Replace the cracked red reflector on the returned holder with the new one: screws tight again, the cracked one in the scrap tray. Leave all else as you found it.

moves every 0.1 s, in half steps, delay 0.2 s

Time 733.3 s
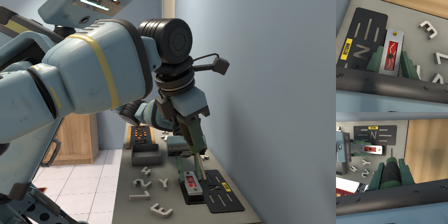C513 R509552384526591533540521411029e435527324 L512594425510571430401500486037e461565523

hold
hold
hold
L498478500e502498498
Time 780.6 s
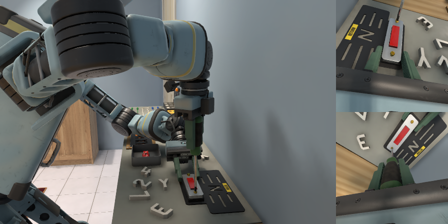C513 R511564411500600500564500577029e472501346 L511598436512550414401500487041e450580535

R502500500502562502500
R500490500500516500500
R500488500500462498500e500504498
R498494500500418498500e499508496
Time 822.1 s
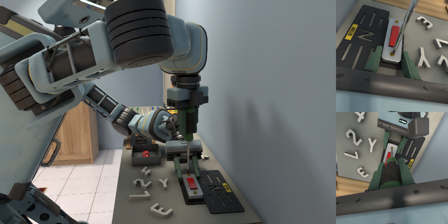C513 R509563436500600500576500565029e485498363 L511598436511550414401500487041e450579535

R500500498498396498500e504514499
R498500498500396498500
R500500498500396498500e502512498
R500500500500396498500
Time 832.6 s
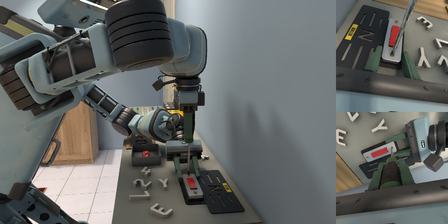C513 R509565436500600500514500599029e485500363 L511598436511550414401500487041e450579535

R500508500502600502500e498492502
R500498500500562502500
R500490500500516502500
R498488500500462500500
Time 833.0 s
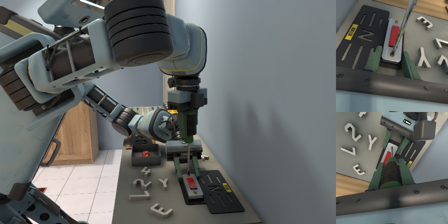C513 R509565436500600500579500561029e485498363 L511598436511550414401500487041e450579535

R500494500500418498500e501510496
R500498500500400498500
R500500500500396498500
R500500500500396498500e502510498
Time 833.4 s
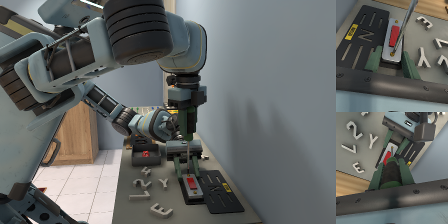C513 R509563436500600500564500577029e485498363 L511598436511550414401500487041e450579535

R500500500500396498500
R500500498500396498500e504518497
R500500498500396498500
R500500498498396498500
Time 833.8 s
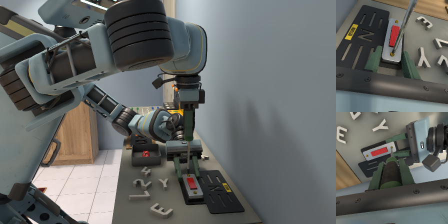C513 R509563436500600500490500599029e485500362 L511598436511550414401500487041e450580535

R500500500498394498500e505512503
R500500502500394500500
R502500500500396500500
R502498498500396498500e502510500
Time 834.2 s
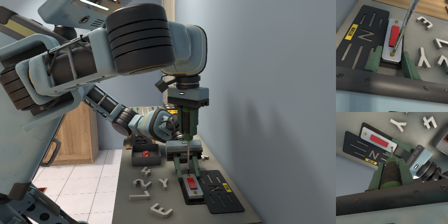C513 R509563435500600500421500562029e486502362 L511598436511550414401500487041e450579535

R500500500500396498500
R500500500500396498500e502510500
R500500500500396498500
R500500500498396498500e502508498
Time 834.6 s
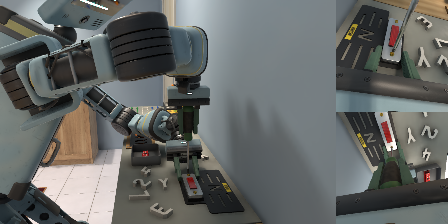C513 R509563435500600500401500487029e486505362 L511598436511550414401500487041e450579535

R500500500498396498500
R500500500500396500500e502510500
R500500502500396500500
R500500500500396498500e502510500
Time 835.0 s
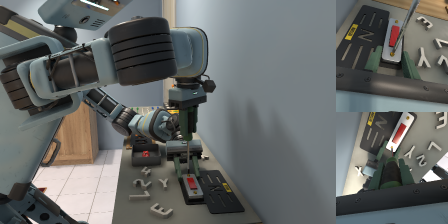C513 R509563435500600500440500420029e487506362 L511598436511550414401500487041e450579535

R500498500500394498500
R500500500500394498500e502508502
R500502502500404498500
R500510500498440498500
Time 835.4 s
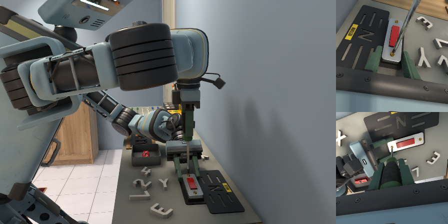C513 R509563435500600500515500401029e487508361 L511598436511550414401500487041e450579535

R500518500
R500514500
R500508500500500502500
hold
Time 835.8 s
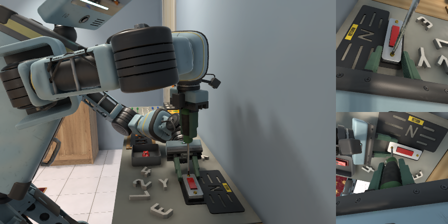C513 R509565436500600500558500419029e487509362 L511598436511550414401500487041e450579535

hold
R498510500500544500500e499506496
R498510500500588502500e499504496
R500510498502602502500e497500496
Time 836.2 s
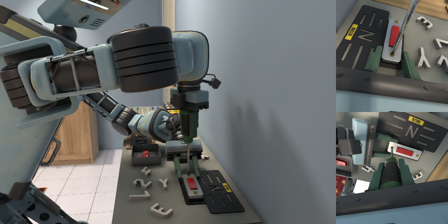C513 R509565436500600500559500419029e487509362 L511598436511550414401500487041e450579535

R500510498502604502500e497500494
R500510500500604502500e500500498
R500510500500604502500e500498500
R500510500500604502500e497494496
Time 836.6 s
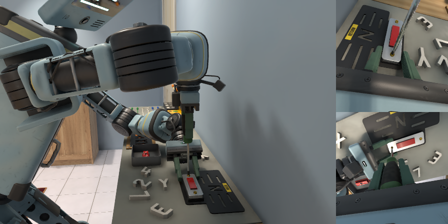C513 R509565436500600500492500400029e487509361 L511598436511550414401500487041e450580535

R500510498502604502500e498496498
R500510498502604502500e497498496
R500510500500604502500e500498500
R500510500500604502500e500496502
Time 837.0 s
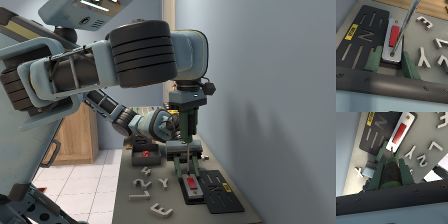C513 R509565436500600500425500434029e487507362 L511598436511550414401500487041e450580535

R500510500500604502500e500498500
R500510498500604502500e498494498
R498510498500606502500e498494498
R498510500500606502500e500498500
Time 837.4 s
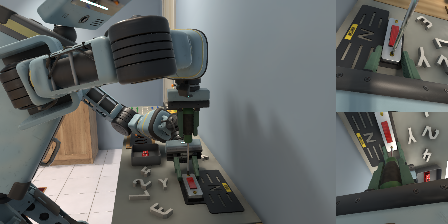C513 R509565436500600500400500505029e487506362 L511598436511550414401500487041e450579535

R500510500500602502500
R500510500500578502500
R500510498500554502500
R500510498500542502500
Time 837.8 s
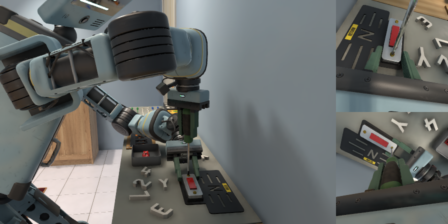C513 R509565436500600500430500572029e486504362 L511598436511550414401500488041e450579535

R500510498500540502500
R500500500500490500500 L500500500500500500500
hold
hold
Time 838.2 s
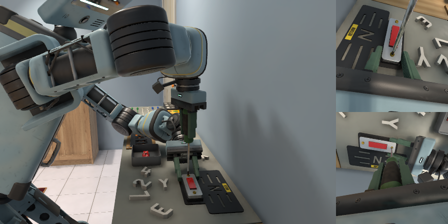C513 R509565436500600500456500590029e486502362 L511598436510550414401500488041e450579535

hold
hold
R500490500 L502500500500500500516
R500478500e498496498 L501498504
R500468500e498496498 L498490521
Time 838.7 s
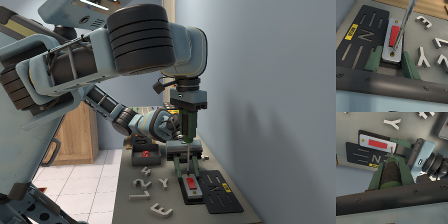C513 R509565436500600500447500585029e486502362 L511598436510550414401500488041e450579535

R500464502502500500500 L495478540
R495468515511506502500 L492464558
R487478531523512504500 L490456571498500500500
R482490546534518506500 L487448573492502499500
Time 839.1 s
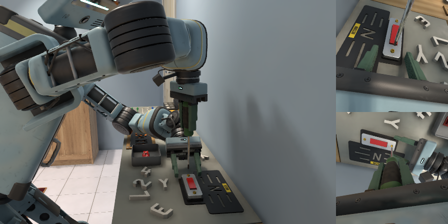C513 R509559436500600501447500585029e485500362 L510596441510550414401500488057e450579539

R480500556540524507500 L482440572486502499500
R478506561545526510500 L479434575482502499500
R476506561547524514500e491538475 L477428577479504498500
R474504561548524516500e492540477 L475426578477504498500
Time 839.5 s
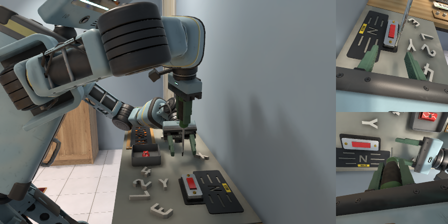C513 R505556445498597524459478588029e484502359 L507584456510545411401500489057e446579553

R476504559546522518500e495542483 L475426576477504498500
R479502554542520517500 L475428576477504498500
R482502548535516516500 L477432567480504500500
R486502535527510513500e499512494 L485454527484502501500
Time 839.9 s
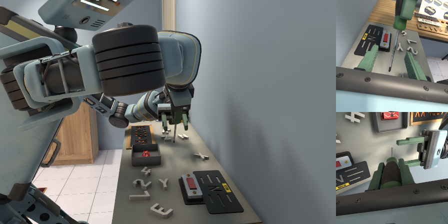C513 R500557459494583556479444580029e482510354 L502568473509530405400500491057e439579565

R492500522518508509500e499502496 L493474485487502498500
R496500509509504504500e500500498 L500494455
Re502500498 L502506443
L505508446
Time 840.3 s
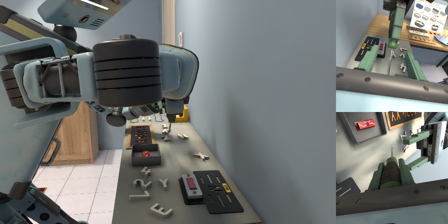C513 R497558467493569572493427568029e482514353 L498557480508518402400500492057e435579569

L502508455500500502460
L502504475500500500460
L501502494500498500460
L500500500500500500460
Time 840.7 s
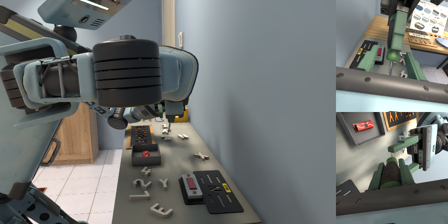C513 R496558467493568573494427568029e482514353 L499558469507517402400500493057e439580562

L500500500500500500470
hold
hold
hold
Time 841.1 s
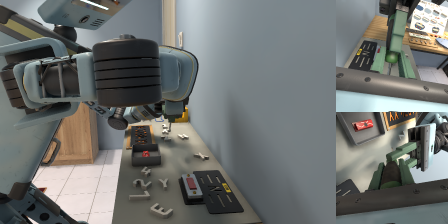C513 R497558467494568573494427568029e481513352 L499559468507517402400500493026e439581562

hold
hold
R498500500500500500531
hold
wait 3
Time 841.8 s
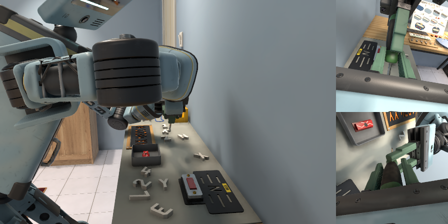C513 R497558467494568573494427568046e481513352 L499559468507517402400500492026e439581562

hold
R499494494
R501482482
R504468465 L500500500
R503456451
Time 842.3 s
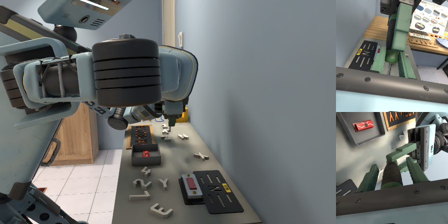C513 R496557467494568573494427568060e481513352 L499559468507517402400500492026e439581562

R502450445
R498448443
R486452446 L503506506506500499500
R467458451 L508518513514498501500
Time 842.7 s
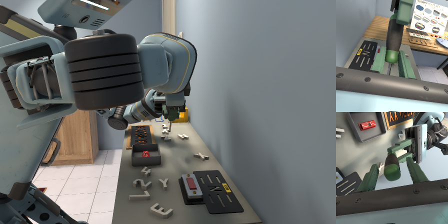C513 R497548457494568573494427568060e474512344 L499559468507517402400500492026e439581562

R460468460 L514532524527498501500
R466480471 L520548535537498504500
R479490485 L526558544547498504500
R491496496 L529564550554498505500
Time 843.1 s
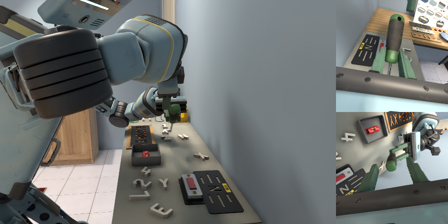C513 R491539446494568573494426568060e463512336 L501563471508528404400500492026e441577565

L530568552554496505500
L528574552552496505500
R500500500 L520576541539498503500
L512574524523498502500
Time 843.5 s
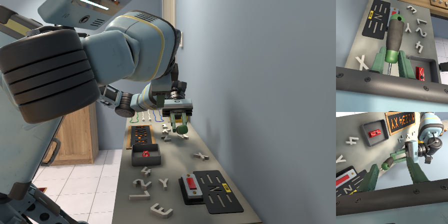C513 R489538444493568573494427568060e461512335 L507577481508562422401500490026e447567569

L506568509510498500500
L500556502504500499500
L500540500
L500528500
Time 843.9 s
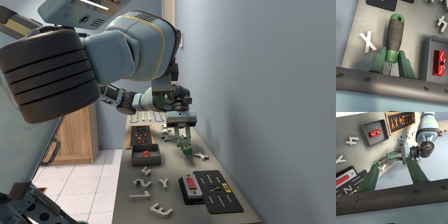C513 R488538444493568573494427568060e461512335 L510593487507577436401500488026e448566569

L500516500
hold
hold
L500506500502500502526
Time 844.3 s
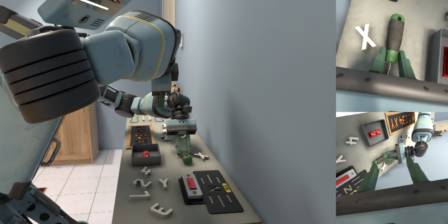C513 R488537444493568573494427568060e461512335 L510599488508576436401501489026e446568568

hold
hold
hold
L498494500
